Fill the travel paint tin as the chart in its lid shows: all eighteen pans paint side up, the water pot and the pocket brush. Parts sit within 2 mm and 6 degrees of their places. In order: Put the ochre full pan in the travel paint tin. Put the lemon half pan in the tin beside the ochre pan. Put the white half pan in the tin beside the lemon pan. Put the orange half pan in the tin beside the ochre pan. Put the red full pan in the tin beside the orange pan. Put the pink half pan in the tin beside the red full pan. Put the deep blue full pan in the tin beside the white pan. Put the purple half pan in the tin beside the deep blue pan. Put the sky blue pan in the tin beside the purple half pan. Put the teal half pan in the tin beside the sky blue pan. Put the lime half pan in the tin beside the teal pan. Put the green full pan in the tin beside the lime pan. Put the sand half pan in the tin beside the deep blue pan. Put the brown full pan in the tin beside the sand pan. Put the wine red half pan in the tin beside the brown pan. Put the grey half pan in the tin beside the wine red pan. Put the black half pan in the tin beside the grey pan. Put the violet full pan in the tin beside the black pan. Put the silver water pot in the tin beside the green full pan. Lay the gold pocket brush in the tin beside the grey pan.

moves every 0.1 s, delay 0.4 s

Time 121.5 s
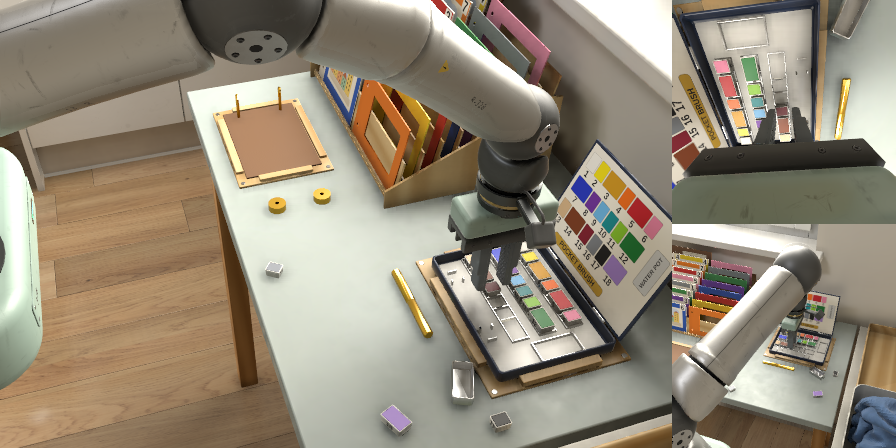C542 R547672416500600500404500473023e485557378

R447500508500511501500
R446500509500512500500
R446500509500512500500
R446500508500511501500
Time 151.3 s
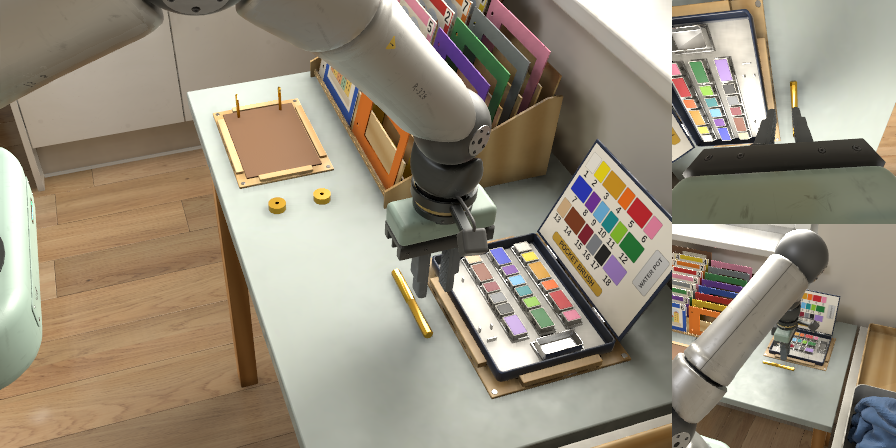C542 R527672411500600500405500469022e479547372

Re500501500
hold
hold
R500505499
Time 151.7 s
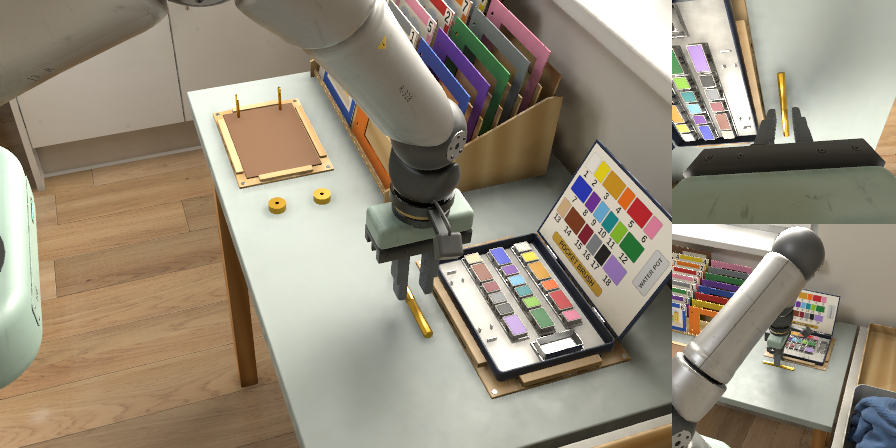C542 R525675413500600500405500469022e480548373

R500511499
R500511500
R500508500
R500505500
R500503500
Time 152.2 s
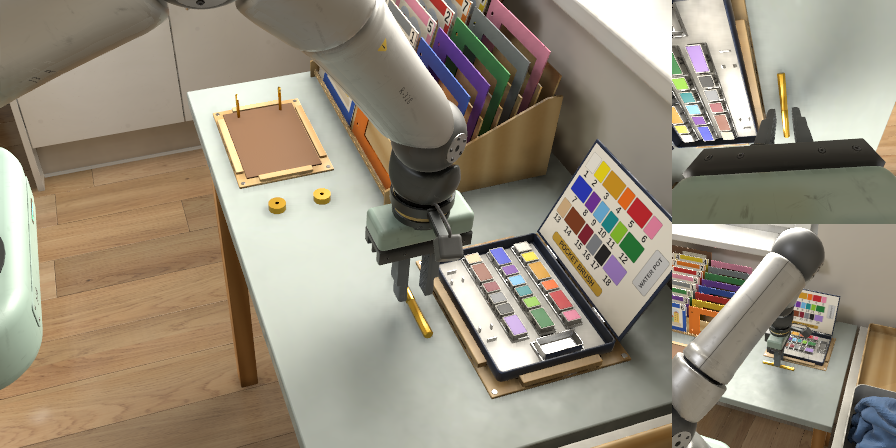C542 R525676412500600500405500469022e481550374

hold
hold
R500500500500500500486
hold
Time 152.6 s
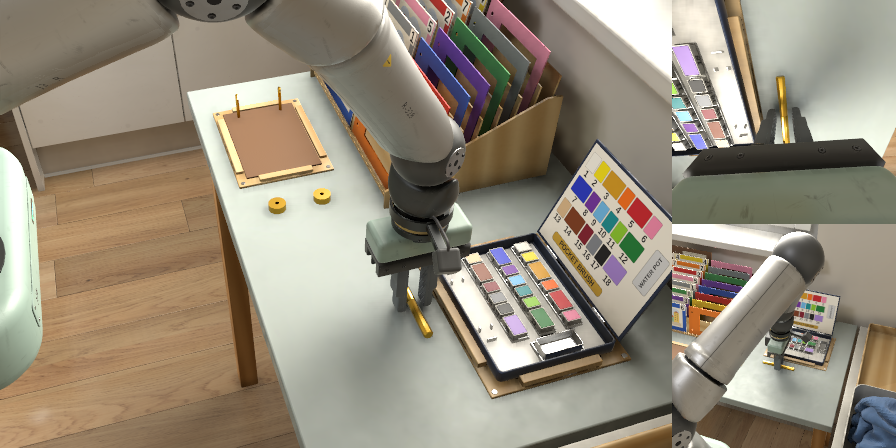C542 R525680412500600500405500469022e482551374

hold
hold
hold
hold
